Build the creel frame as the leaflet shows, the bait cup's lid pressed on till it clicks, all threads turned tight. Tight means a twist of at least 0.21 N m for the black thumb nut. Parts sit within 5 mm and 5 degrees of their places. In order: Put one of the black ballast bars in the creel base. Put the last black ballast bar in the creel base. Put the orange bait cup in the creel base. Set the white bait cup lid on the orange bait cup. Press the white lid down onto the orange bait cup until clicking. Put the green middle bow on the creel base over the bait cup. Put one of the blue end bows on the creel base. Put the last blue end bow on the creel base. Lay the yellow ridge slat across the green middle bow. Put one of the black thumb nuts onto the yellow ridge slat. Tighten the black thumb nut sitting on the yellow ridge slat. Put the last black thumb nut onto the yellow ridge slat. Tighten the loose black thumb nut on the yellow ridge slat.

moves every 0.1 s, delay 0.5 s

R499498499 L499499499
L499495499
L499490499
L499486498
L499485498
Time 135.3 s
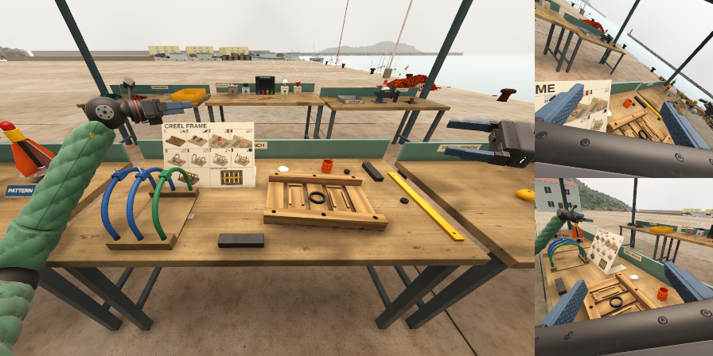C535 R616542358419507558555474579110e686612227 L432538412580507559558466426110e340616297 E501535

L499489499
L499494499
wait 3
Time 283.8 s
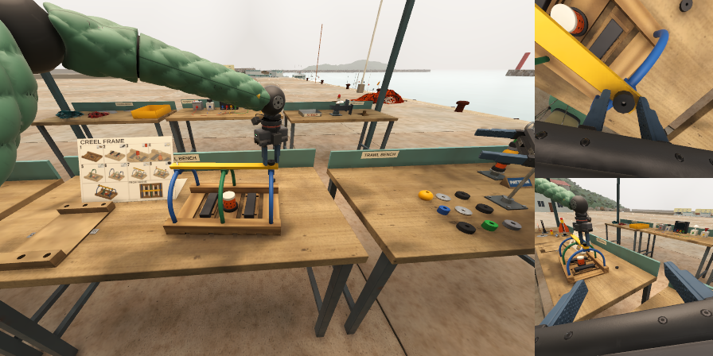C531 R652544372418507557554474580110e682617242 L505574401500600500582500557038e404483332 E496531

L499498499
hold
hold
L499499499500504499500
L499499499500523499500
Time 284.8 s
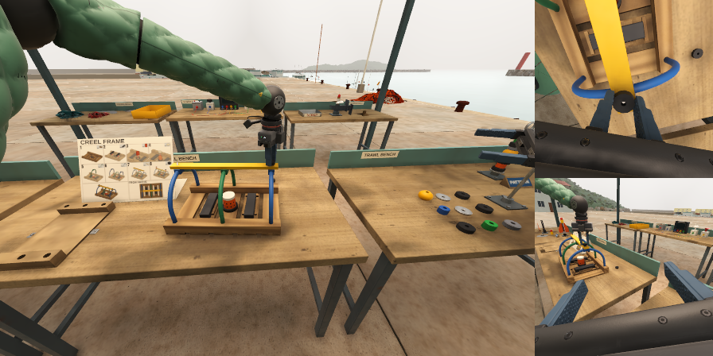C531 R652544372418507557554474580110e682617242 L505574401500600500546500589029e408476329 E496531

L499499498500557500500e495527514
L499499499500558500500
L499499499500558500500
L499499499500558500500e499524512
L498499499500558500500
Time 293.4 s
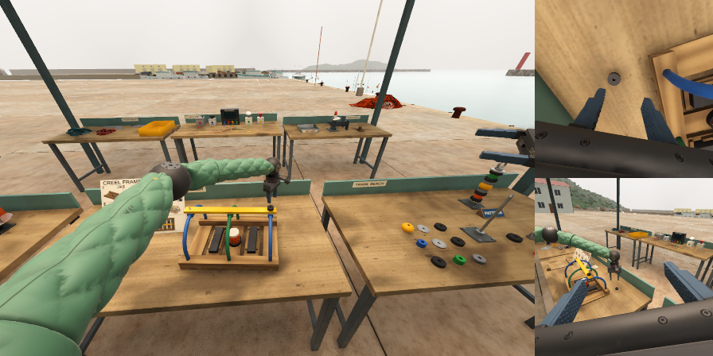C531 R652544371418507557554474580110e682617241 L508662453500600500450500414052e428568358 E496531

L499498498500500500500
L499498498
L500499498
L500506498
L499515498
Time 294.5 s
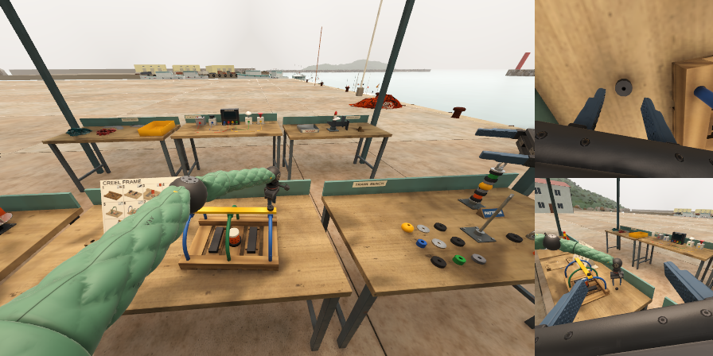C531 R652543371418507557554474580110e682617241 L508676457500600500458500409052e439581357 E496531

L499501498
L499499498
L499498498500500500460
L498497498500500500460
L499498498500500499460
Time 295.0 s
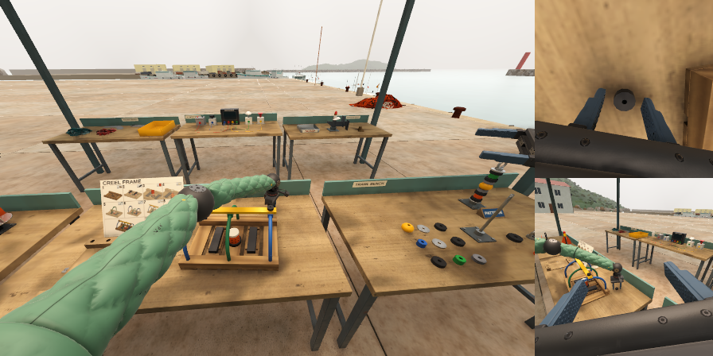C531 R652544371418507557554474580110e681617241 L508686457500600500458500409052e444587355 E496531

L499498498500500500463
hold
hold
hold
hold
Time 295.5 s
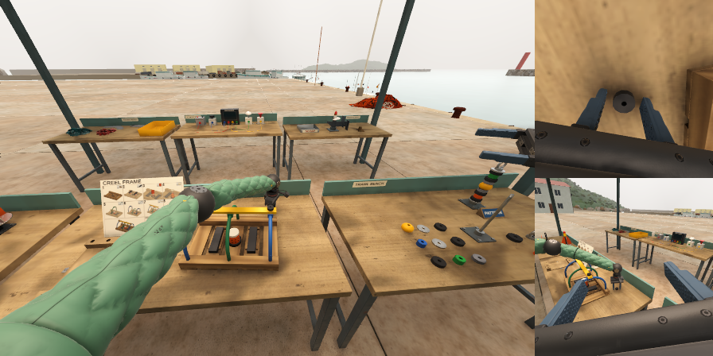C531 R652544371418507557554474580110e682617241 L508686457500600500458500409037e444588355 E496531

hold
hold
L498498498
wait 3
L499487498
L497475497501499499500
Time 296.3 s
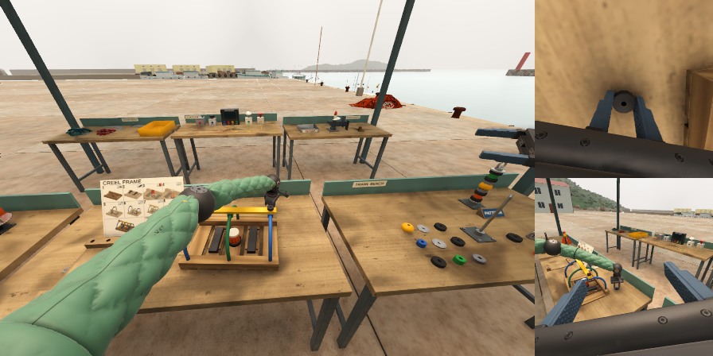C531 R652543371418507557554474580110e682617241 L508686457500600500458499409029e444588355 E496531

L488461492501494499500
L478455486500489500500
L469452480499485500500
L465454477499482500500
L461458475499480500500
L462461475499479500500e457473493
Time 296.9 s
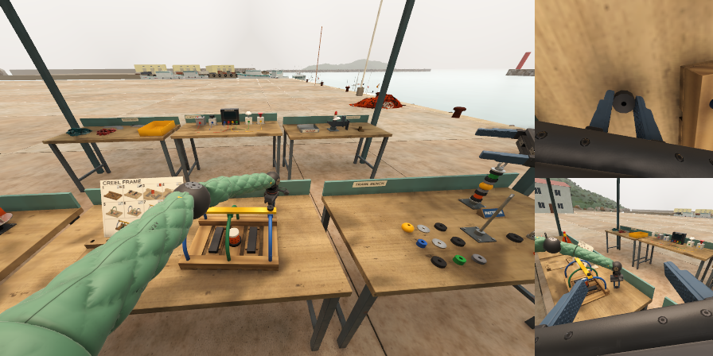C531 R652544371418507557554474580110e681617241 L507681457500600500459500409029e440585356 E496531

L461462475500479500500e459473492
L461461475500479500500e459474489
L460462474499480500500e461477487
L460462474499479499500
L461464475499479499500
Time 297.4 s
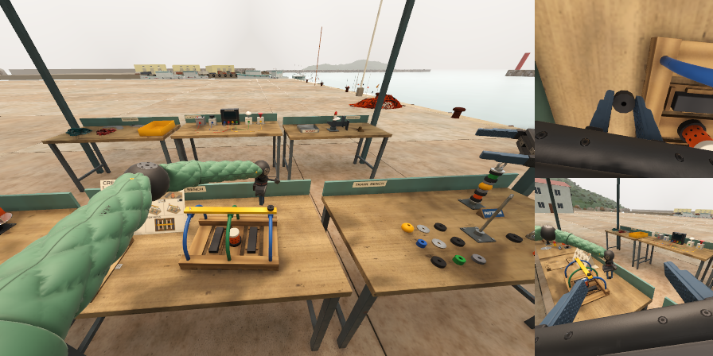C531 R652543371418507557554474580110e682617241 L492659447500600500488500401029e413567356 E496531

L459466475499479500500
L459472474499479500500
L460477474500479500500
L460482474500479500500
L461484475499479500500e471490480
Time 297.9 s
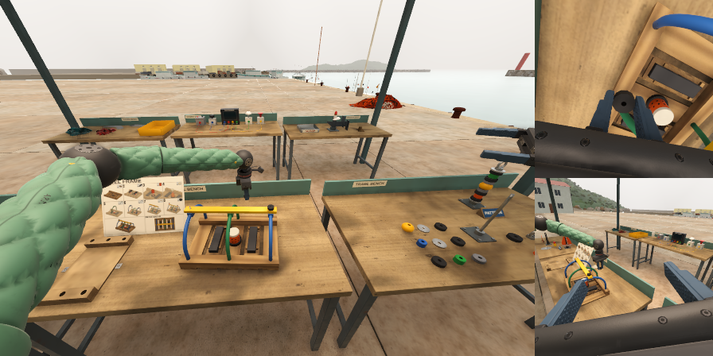C531 R652543371418507557554474580110e682617241 L473640434501600500524500403029e387551348 E496531

L461486475499479500500e472491479
L461485475500480500500e473490478
L461488474500480500500
L460487474499479500500
L460490474499479500500
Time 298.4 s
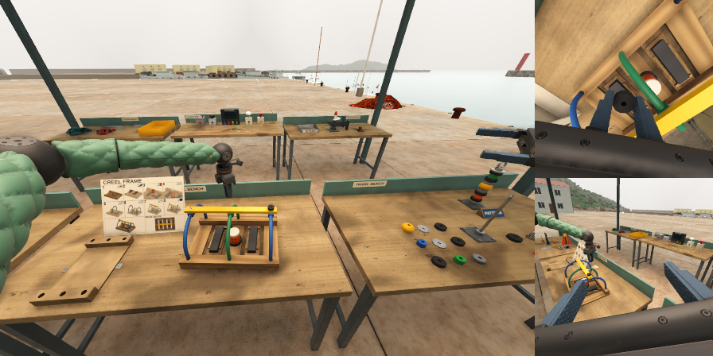C531 R653543371418507557554474580110e683617241 L453628422501600501558500418029e366543336 E496531

L460491475500479500500
L461494475500480500500
L464498476500481500500e479500476
L472504482499486500500
L482508488499491500500
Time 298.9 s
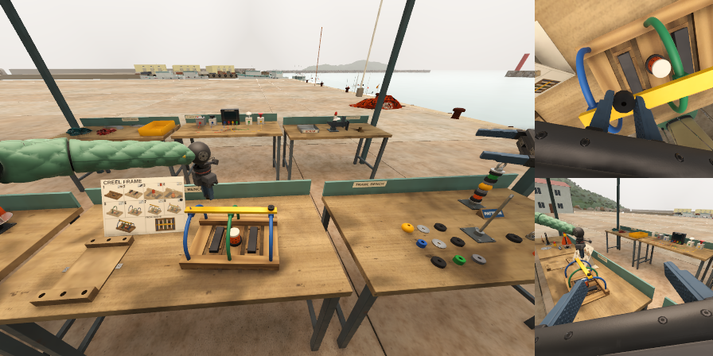C531 R653543371418507557554474580110e683617242 L434622409501600500583499445029e349538322 E496531

L492507494500496500500
hold
L499499499
hold
L499499499
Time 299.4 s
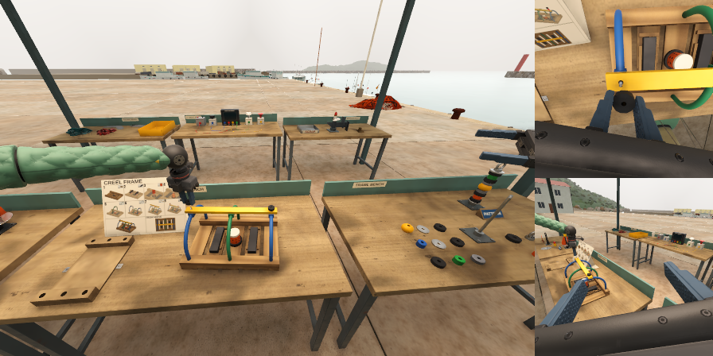C531 R653544371418507557554474580110e683618242 L417622399501600500596499473029e335538307 E496531

L500503503
L501508508
L501511508500500501500
L501510504
L500509501
L499507499
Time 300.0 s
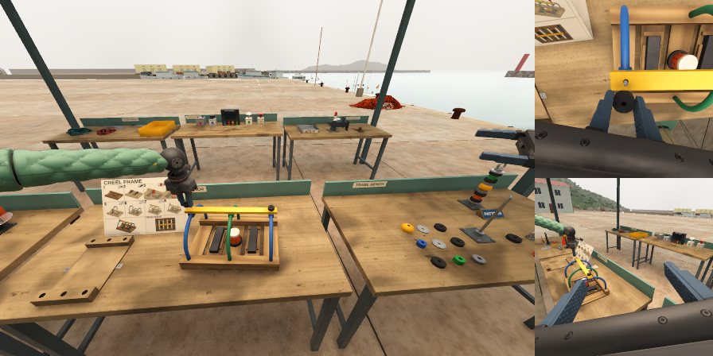C531 R653544371418507557554474580110e683618242 L416624398501600500597499475029e334539305 E496531

L499506498
hold
hold
hold
L499501499500521499500
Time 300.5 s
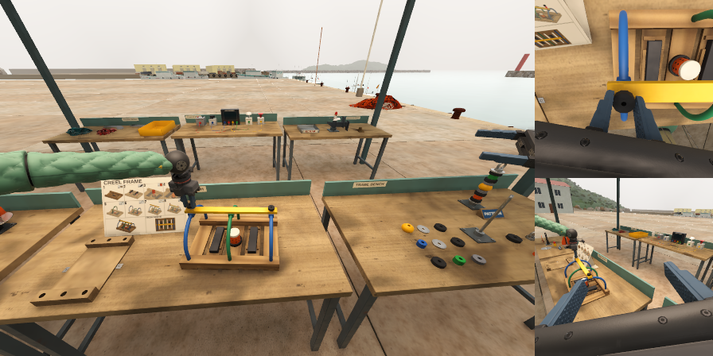C531 R653544371418507557554474580110e683618241 L417628401500600500597500475029e336541308 E496531

L499501499500542499500e504502505
L499501499500554500500
L499501499500555500500
L499501499500554499500e502504503
L499501499500556499500
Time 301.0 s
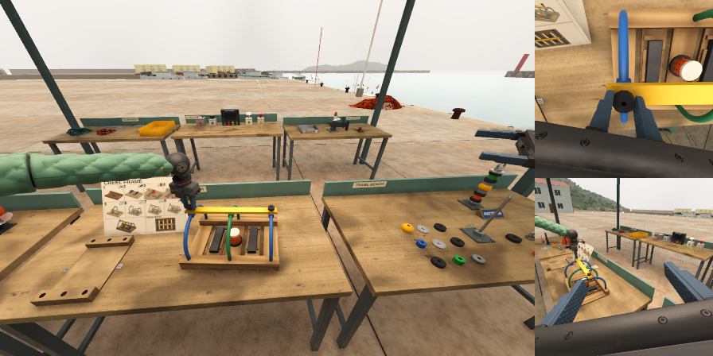C531 R653544372418507557554474580110e683618242 L417630401500600500596500474029e336541309 E496531

L499501499500555500500
L499501499500556500500e503505505
L499501499500555499500
L499501499500554499500
L499501498500555500500e503503504
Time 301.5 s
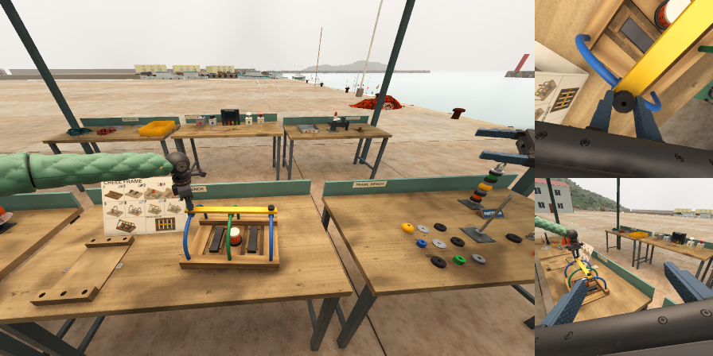C531 R653543372418507557554474580110e683617242 L416629402500600500537500407029e336541309 E496531

L499501498500554500500
L499501499500555500500
L499501499500555499500e503506505
L499501499500556499500
L499501499500556499500e504501505
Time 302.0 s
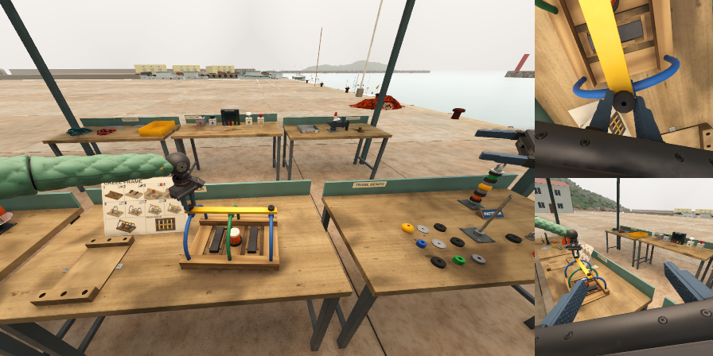C531 R653544372418507557554474580110e683617242 L416630402500600500445500417029e336544308 E496531

L499501498500555500500
L499501498500552500500
L499501498500534500500
hold
hold
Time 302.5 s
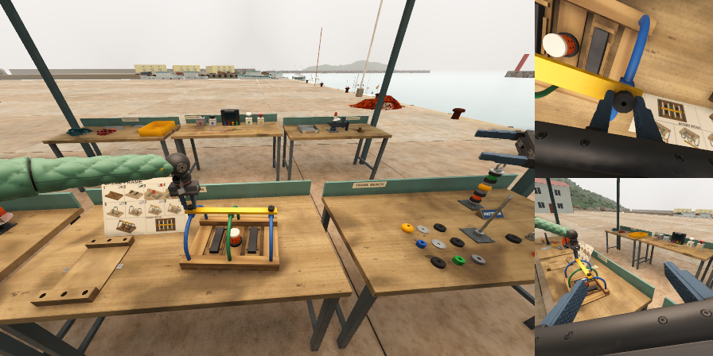C531 R653544372418507557554474580110e683618242 L417630402500600500400500497029e335545308 E496531

hold
L499500499500500500510
L499500499500500500509
hold
hold
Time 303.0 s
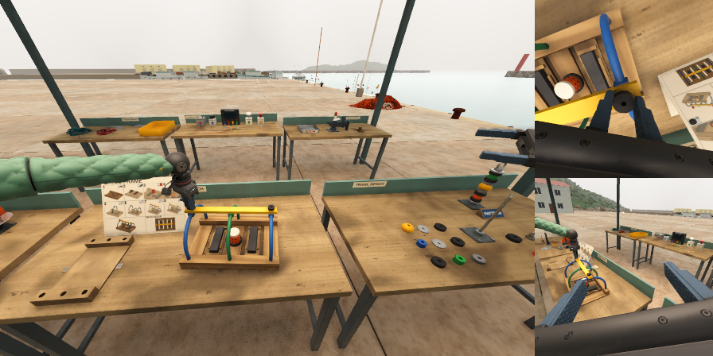C531 R653543372418507557554474580110e683617242 L416629401500600500415500553029e335545308 E496531

L499499498500488499500
L499499498500466499500e504499505
L499499499500449500500
L500498499500444500500
L499500499500442500500e505500506
L499499499500443500500
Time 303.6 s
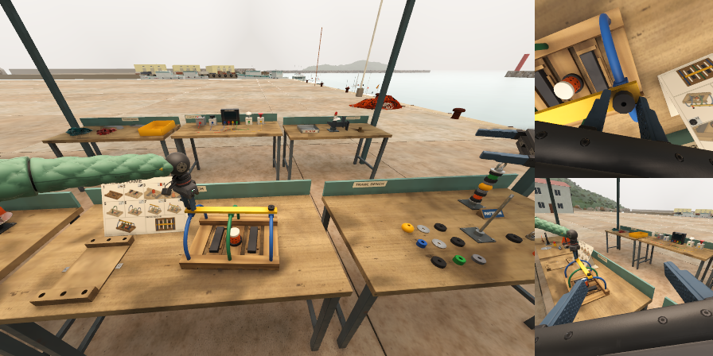C531 R653543371418507557554474580110e683617242 L416630401500600500416500554038e335545308 E496531

L499499499500442500500
L499498498500441500500e505499506
L499499498500441500500
L499498499500443500500e505498506
L499499499500443500500
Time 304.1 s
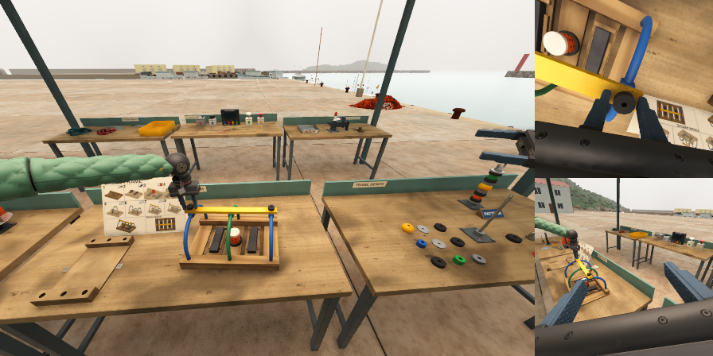C531 R653543371418507557554474580110e683617242 L417630401500600500403500475038e335544308 E496531

L499499499500441500500e505498506
L499500499500441500500
L499499499500442500500
L500499499501441500500e505500506
L499499498501441500500
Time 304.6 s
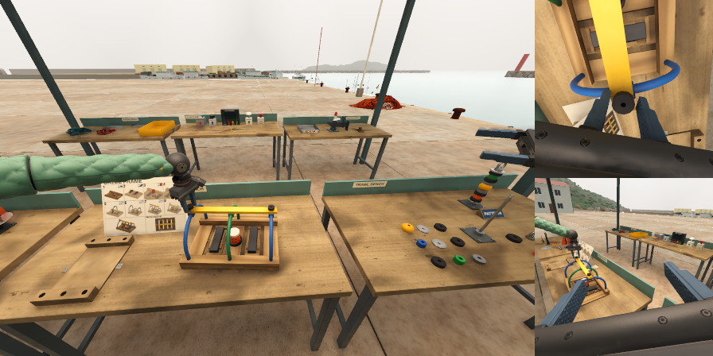C531 R653543371418507557554474580110e683617242 L417630401500600500470500404038e336543308 E496531

L499498499500442500500e505498506
L499499499500443500500
L500499499500442500500e506497507
L499500498500442500500
L499498499500441500500e505496505
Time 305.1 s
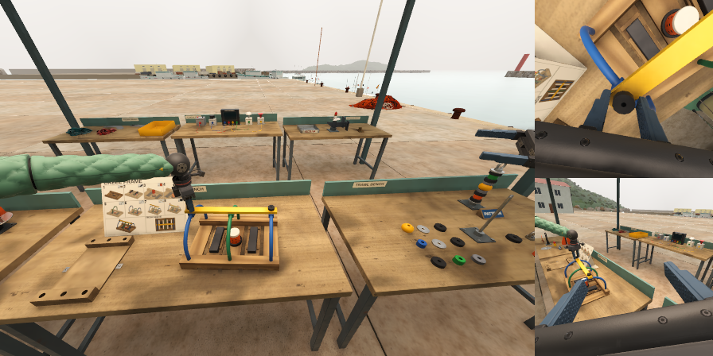C531 R653544371418507557554474580110e683617242 L417630401500600500567500426038e336542308 E496531

L498499499500441500500
L499498499500442500500
L499499498500442500500e505498506
L499499499500441500500
L499499499500442500500
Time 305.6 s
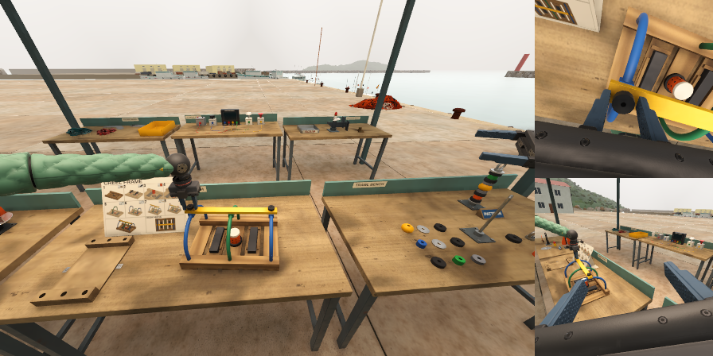C531 R653544371418507557554474580110e683618242 L417631401500600500598500518038e336541309 E496531

L499500499500442500500e505499506
L499499499500442500500
L499498499500454500500
L499498498500475500500
hold
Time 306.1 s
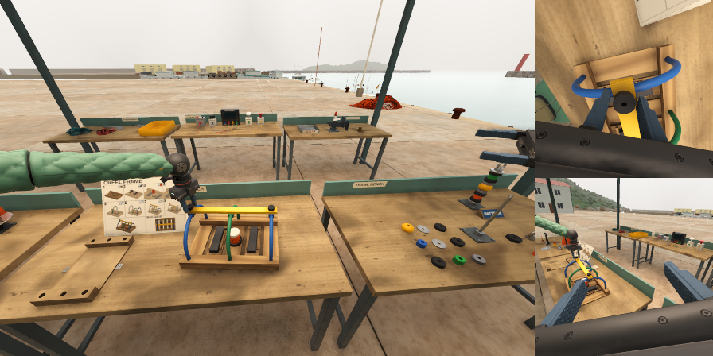C531 R653543371418507557554474580110e683617242 L417630401500600500534500594038e337539309 E496531

L499499499
L499499499500500500462
Le505497505
hold
hold
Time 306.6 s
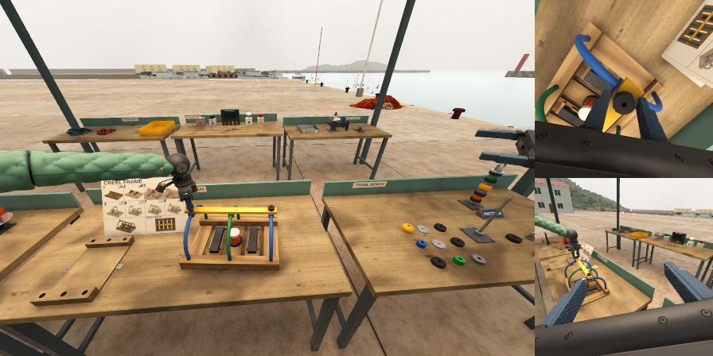C531 R653544371418507557554474580110e683618242 L417631401500600500454500589038e337538309 E496531

L499499499500513500500
L499499499500535500500
L499499499500551500500
L499499499500556499500e502506504
L499499499500558499500
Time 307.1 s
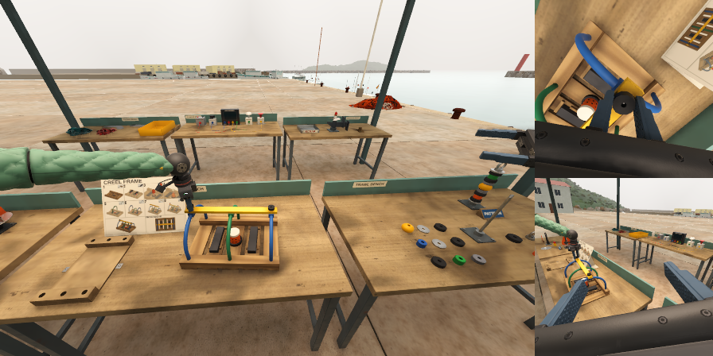C531 R653543371418507557554474580110e683617242 L417630401500600500454500589029e337537309 E496531

L499499499500560499500e503502504
L500499498500559500500
L500499498500559500500
L499499499500559500500e502506504
L498499499500558499500
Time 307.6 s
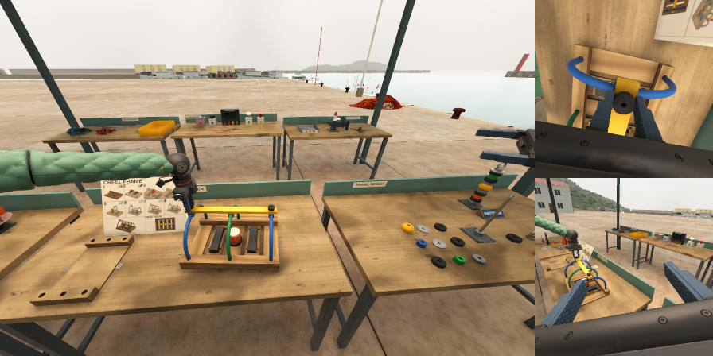C531 R653543371418507557554474580110e683617242 L417630401500600500512500599029e337539309 E496531

L499499499500557499500e503505505
L499499498500558499500
L500499499500559500500e504502505
L499499499500558500500
L500499499500559500500
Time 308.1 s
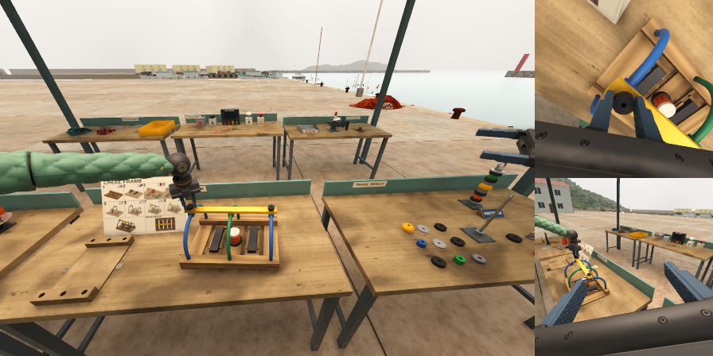C531 R653543371418507557554474580110e683617242 L417630401499600500592501539029e336540309 E496531

L499499499500558499500e503505505
L499499498500560499500
L499499498500559500500
L499499498500558500500e504503505
L499499499500558500500
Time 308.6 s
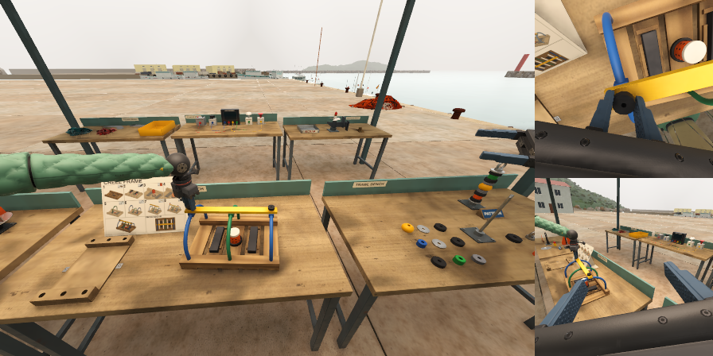C531 R653543371418507557554474580110e683617242 L417630401500600500581500441029e336541309 E496531

L499499499500558500500
L500499499500558500500e504504506
L499499499500558500500
L499499499500558500500e504501505
L499499499500558500500
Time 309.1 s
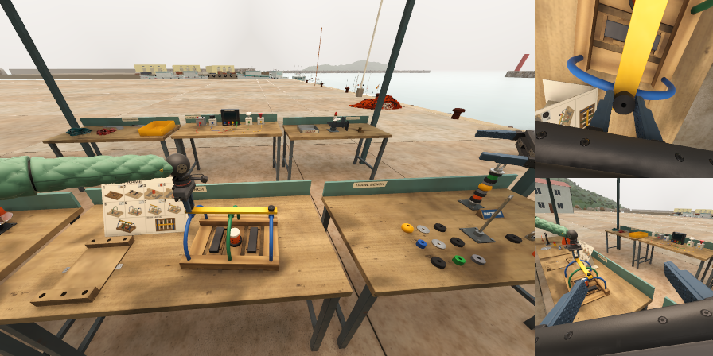C531 R653544371418507557554474580110e683618242 L417631401500600500492500400029e336543308 E496531

L499499499500559500500
L499499499500559500500e504504506
L499499498500558500500
L499499498500546500500
L499499498500524500500
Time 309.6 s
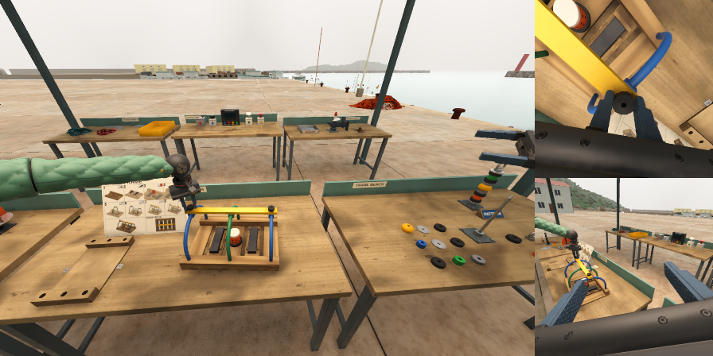C531 R653544371418507557554474580110e683618242 L417631401500600500411500455029e335544308 E496531

L499499499
hold
hold
hold
hold
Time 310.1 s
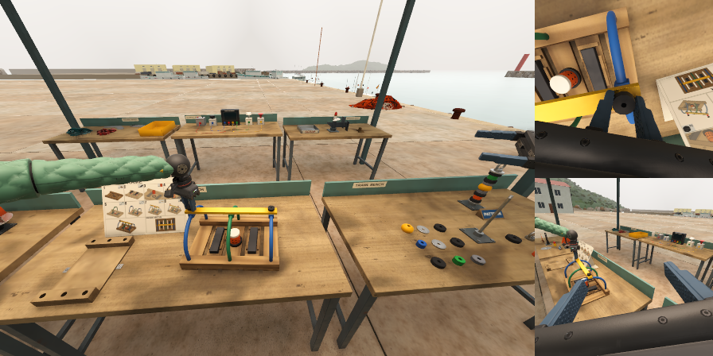C531 R653544371418507557554474580110e683618241 L417631401500600500413500549029e335546308 E496531

L500500500
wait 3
L499500499500500499510
L499500499500500499509
hold
hold
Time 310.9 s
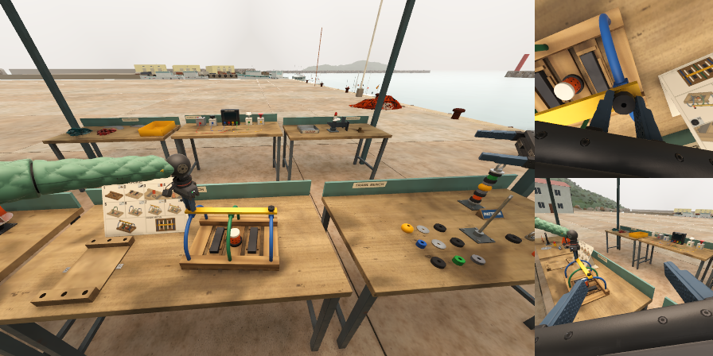C531 R653544372418507557554474580110e683618242 L417631402500600500416500554029e335546308 E496531

L499498498500488500500e505499506
L499498499500466500500
L499498499500449500500e506498507
L499499499500442500500
L499498499500442500500
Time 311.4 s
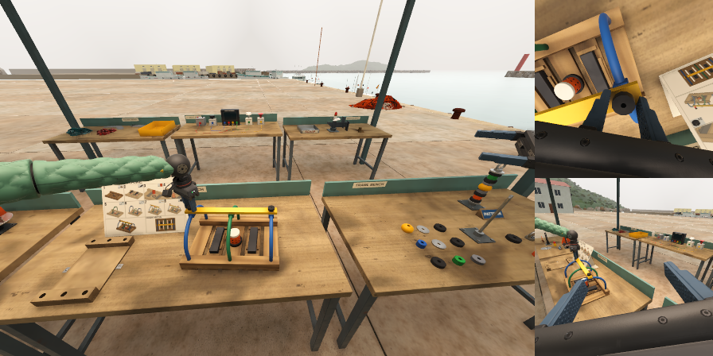C531 R653544371418507557554474580110e683618242 L417632401501600500416501554038e335547308 E496531

L499499498500442500500e505500506
L498499499500442500500
L499498499500441500500e505498506
L499499499500442500500
L500498499500442500500e505499506
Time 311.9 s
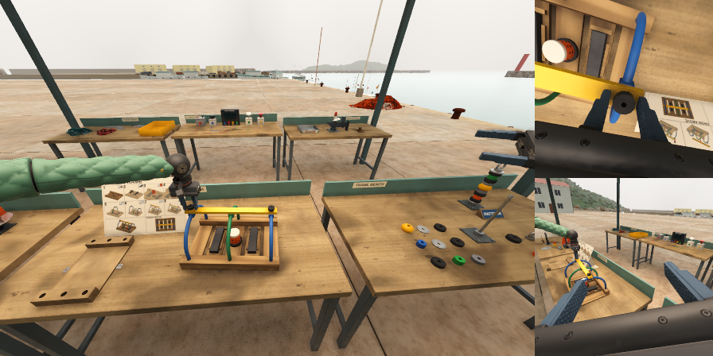C531 R653544371418507557554474580110e683618242 L417631402501600500401501486038e335545308 E496531

L499499498500441500500
L499498499500441500500e505496505
L499499499500443500500
L499498499500441500500
L499498498500442500500e504499505
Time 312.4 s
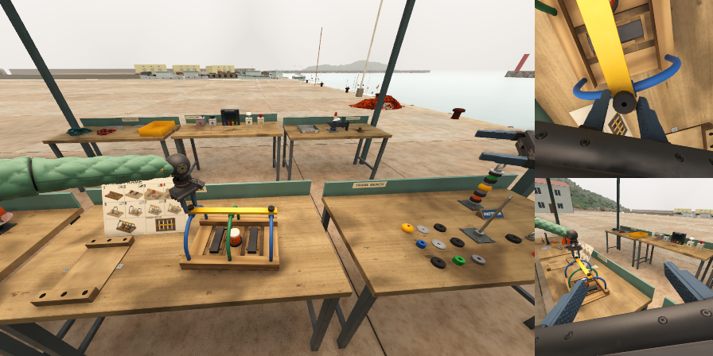C531 R653544371418507557554474580110e683618242 L417631402500600500460500408038e336544308 E496531

L499499498500442500500
L499499499500441500500
L499499499500442500500e505499506
L499498499500442500500
L500498499500441500500e506497507
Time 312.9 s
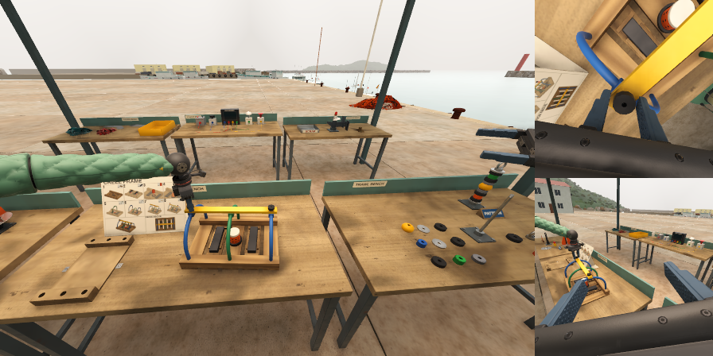C531 R653543371418507557554474580110e683617242 L417630401500600500558500419038e336542308 E496531

L499499498500441500500
L499498499500442500500e505496505
L498499499500442500500
L499498499500441500500
L499499499500442500500e505498506
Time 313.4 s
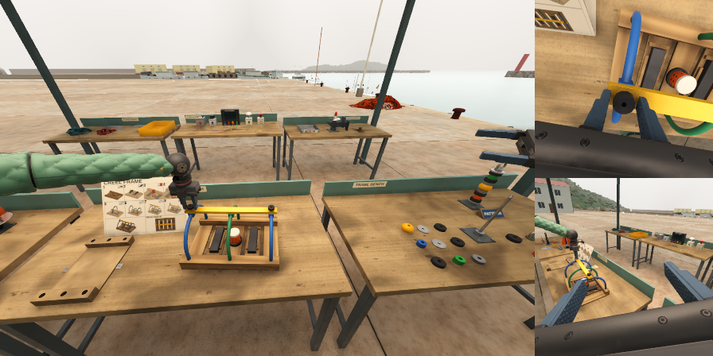C531 R653544371418507557554474580110e683617242 L417630401500600500600500508038e336541309 E496531

L499499499500441500500
L499499499500442500500
L499499498500443500500e506499507
L499498499500453500500
L499498499500475500500
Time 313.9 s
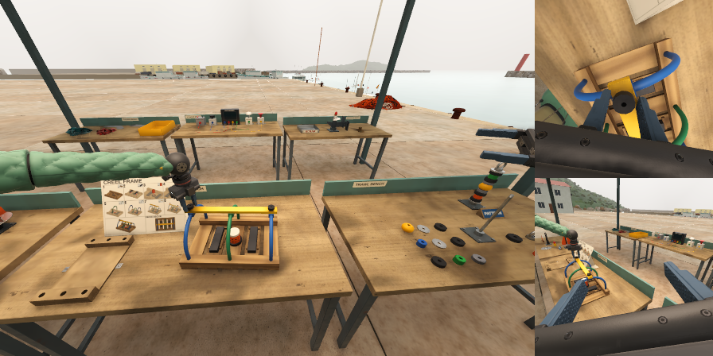C531 R653543371418507557554474580110e683617242 L417630401500600500545500589038e337539309 E496531

hold
hold
L499498499500500500462
hold
hold
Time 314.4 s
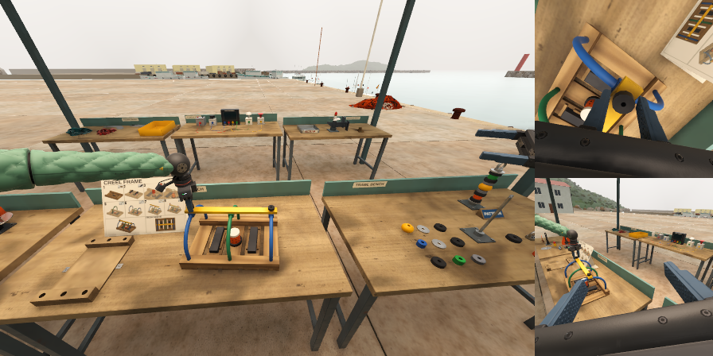C531 R653544371418507557554474580110e683617242 L417630402500600500456500590038e337538309 E496531

hold
L499499499500513500500
L499499499500535500500e504502505
L499499499500551499500
L499499499500557500500
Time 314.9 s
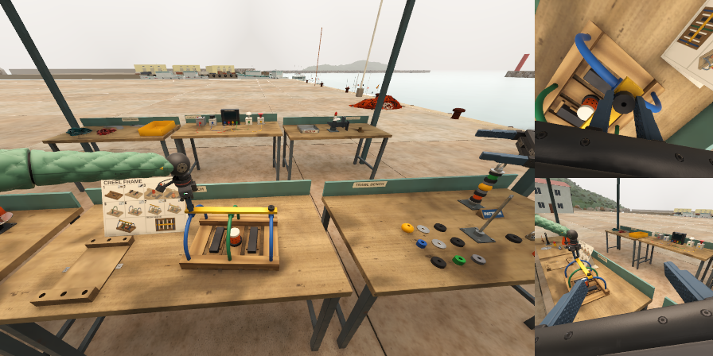C531 R653544371418507557554474580110e683617242 L417630402500600500454500589029e337538309 E496531

L499499499500558500500e503505505
L499499499500559500500
L499499498500559499500e503505505
L499499498500559499500
L499499499500558500500e503503504
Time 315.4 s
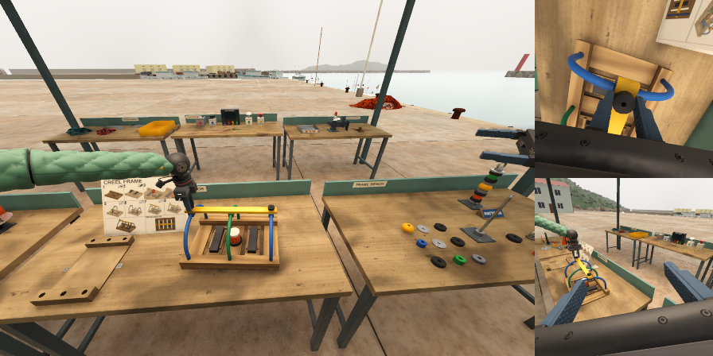C531 R653543371418507557554474580110e683617242 L416630402500600500503500600029e337538309 E496531

L499499499501559500500
L500499499500559500500
L499499499500558500500e503505505
L499499499500557499500
L499499499500558499500e503502504
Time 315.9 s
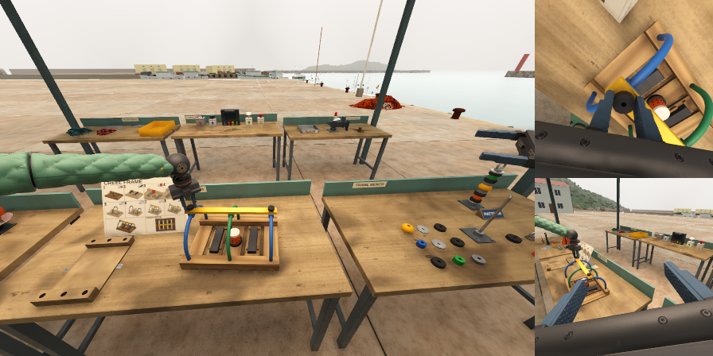C531 R653544371418507557554474580110e683618242 L417631401500600500587500549029e336540309 E496531

L499499498500558500500
L500499499500558500500
L500499499500558499500e503506505
L499499499500557499500
L499499499500559499500e504501505
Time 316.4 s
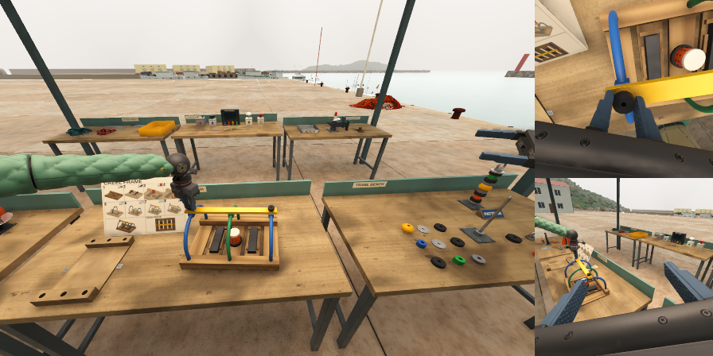C531 R653544371418507557554474580110e683618242 L416631401500600500587500450029e336542309 E496531

L499499499500558500500
L500499499500559500500
L500499499500558500500e503504504
L499499499500558499500
L499499499500558499500
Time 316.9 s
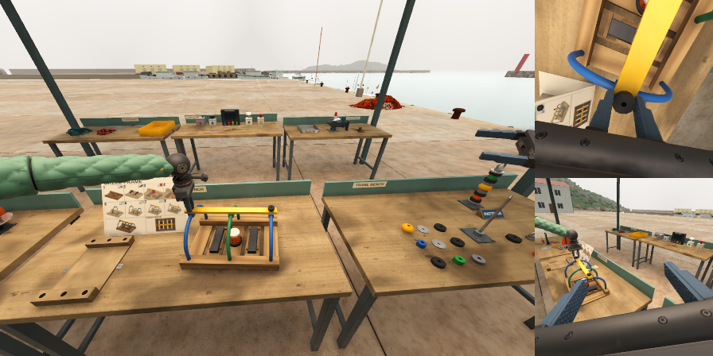C531 R653544371418507557554474580110e683618242 L417631401500600500503500400029e336543308 E496531

L499499499500559500500e503505505
L499499499500559500500
L499499499500559500500e504500505
L499500498500559499500
L499499499500545500500
